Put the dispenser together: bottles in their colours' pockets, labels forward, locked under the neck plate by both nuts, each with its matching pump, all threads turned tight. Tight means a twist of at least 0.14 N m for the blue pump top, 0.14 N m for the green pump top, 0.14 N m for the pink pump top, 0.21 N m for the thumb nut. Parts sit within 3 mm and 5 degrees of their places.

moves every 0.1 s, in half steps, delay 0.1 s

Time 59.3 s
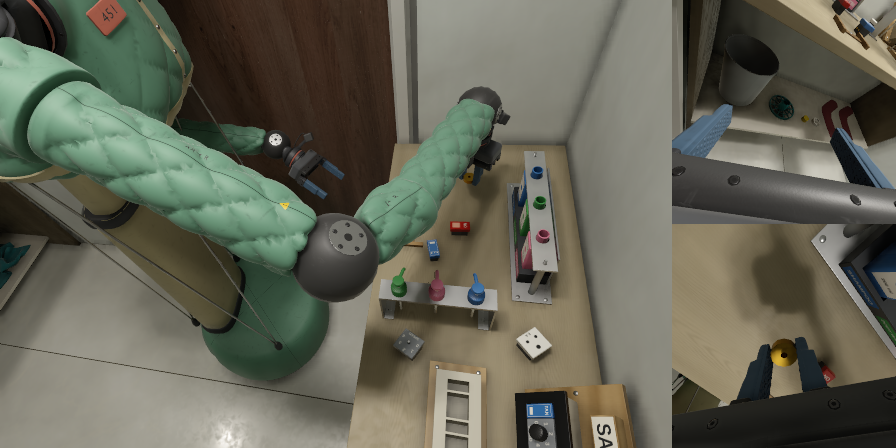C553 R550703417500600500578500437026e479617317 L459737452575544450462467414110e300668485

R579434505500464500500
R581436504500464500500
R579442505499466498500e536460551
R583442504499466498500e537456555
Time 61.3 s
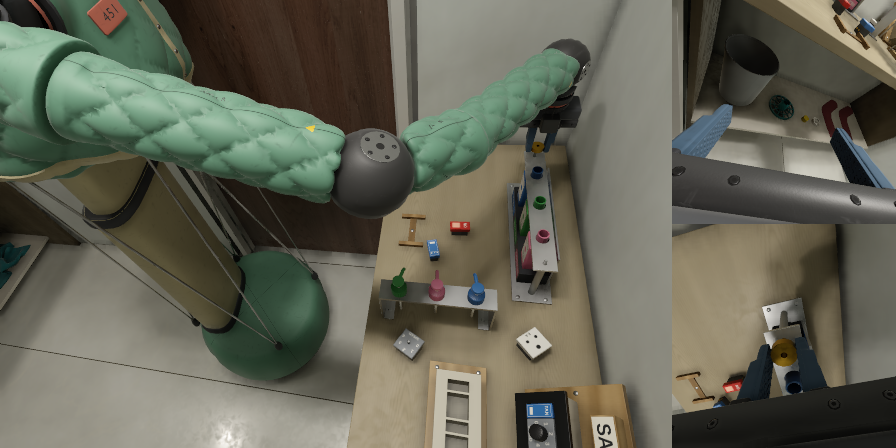C553 R585688420499600499598501481026e492603339 L459737452575544450462467414110e300668485

R497508500
R497510500
R498508501
R498502501
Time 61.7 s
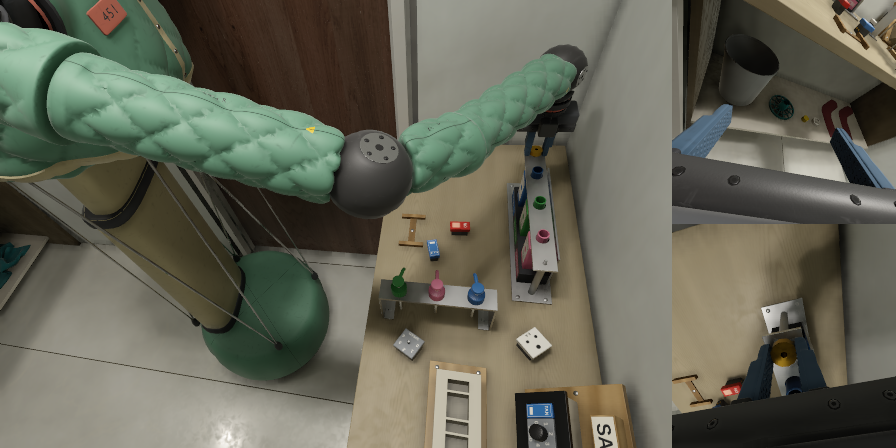C553 R585691419499600499598501481026e492605340 L459737452575544450462467414110e300668485

hold
hold
R498500501500544500500e502502512
R498500501502588499500
R498500501500608497500
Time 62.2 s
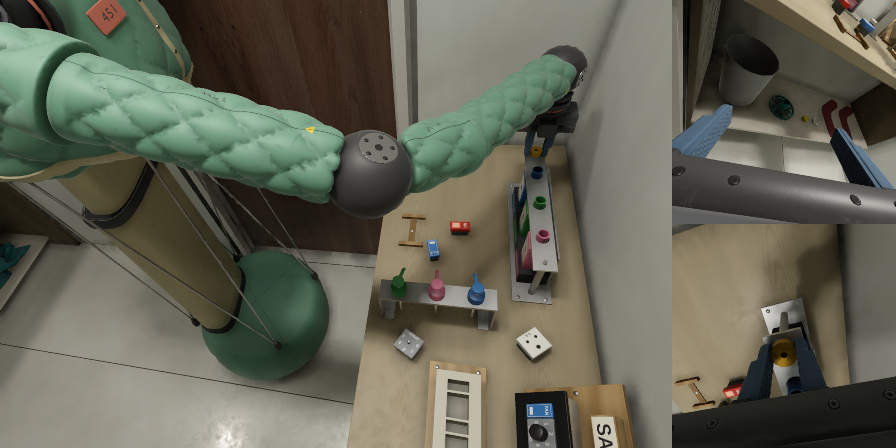C553 R585691419499600499596501470026e492605341 L459737452575544450462467414110e300668485

R498500501499612498500
R498500501499612498500e497516515
R498500501499612498500
R498500501500614500500
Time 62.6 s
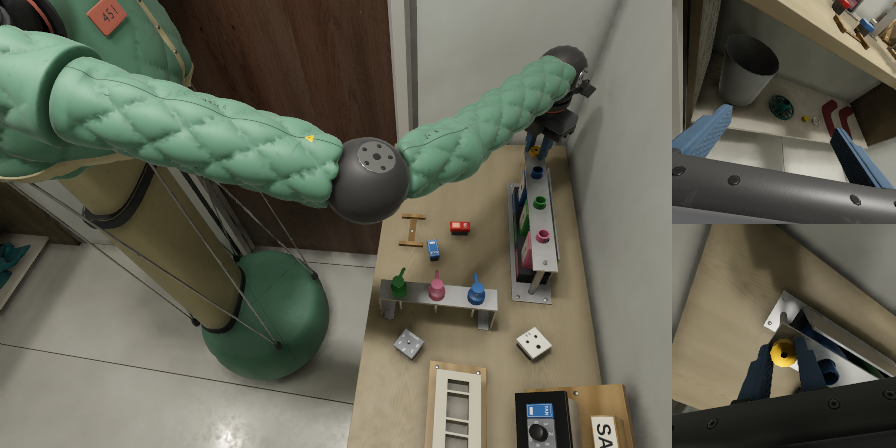C553 R585691419499600499548499412026e491608341 L459737452575544450462467414110e300668485

R497500500502612499500e496518511
R497500500500612497500
R496500501499612498500
R497498503500612500500
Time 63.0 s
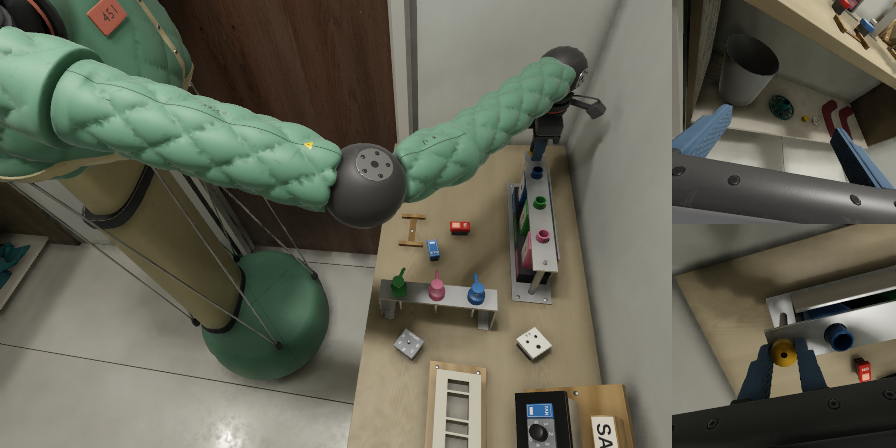C553 R585691419500600499470499405026e490611341 L459737452575544450462467414110e300668485

R497498503499614498500e494518518
R497498503499612498500
R497498503499614498500
R497498503499614498500e494520518
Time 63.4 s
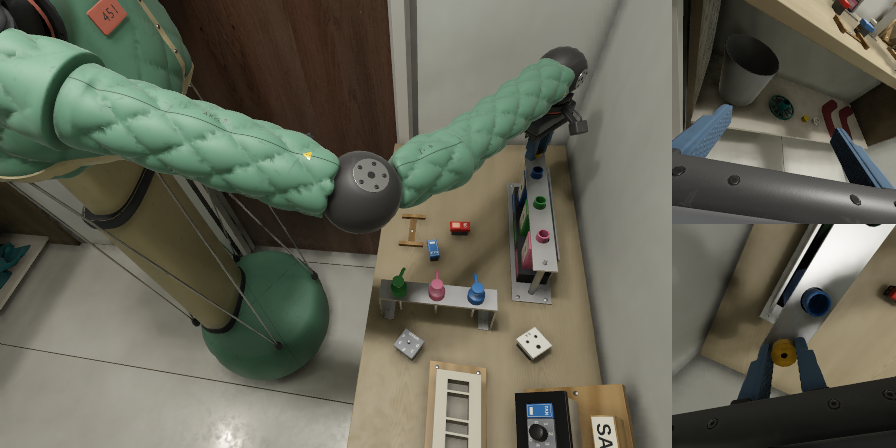C553 R585691419499600499411499454026e488615342 L459737452575544450462467414110e300668485

R497498503499612498500
R497498503499612498500
R498498504500606497500e494520518
R498498504500568497500
